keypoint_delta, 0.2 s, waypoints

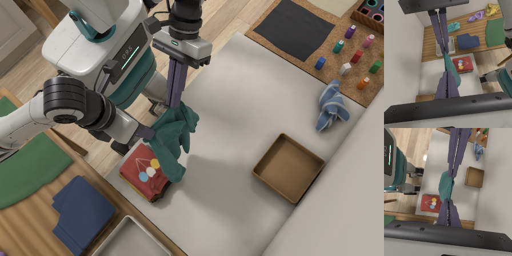R -172 664 240, 28 95 11, 78 -16 -61, 3. L -111 663 319, -24 81 -54, -78 16 60, 3. Base. Camera 1065, -9 93 35, 100 10 0

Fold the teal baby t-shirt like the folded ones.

R527499517496501497490503503 L526501516497497498491499503 B500500500
